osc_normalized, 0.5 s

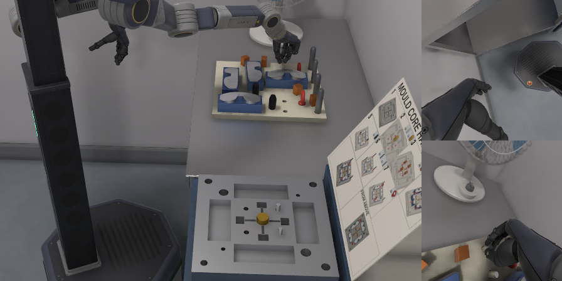R 686 20 53, 0 -1 -100, 94 35 0, 2, tips 16 37 124, 24 55 125, 6 53 125, -10 40 62, -21 40 56. L 117 258 63, -67 14 -73, -75 -9 66, 96, tips 15 12 123, 21 -106 124, 4 -106 125, -13 -107 122, -28 -104 102. Base. Camera -243 -1524 1087, 31 72 -62, 92 -39 1

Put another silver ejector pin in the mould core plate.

[-0.218, -0.304, 0.419, -0.002, -0.004, -0.232, 1.00, 0.000, 0.000, 0.000, 0.000, 0.000, 0.000, 0.001, 0.003, 0.002, 0.001, 0.005, -0.026, -0.005, 0.002, -0.017, 0.000, 0.000, 0.000, 0.000, 0.000, 0.000, -1.00, 0.000, 0.000, 0.000, 0.000, 0.000, 0.000, 0.000, 0.000, 0.000, 0.000, 0.000, 0.000, 0.000, 0.000, 0.000, 0.000, 0.000, 0.000]
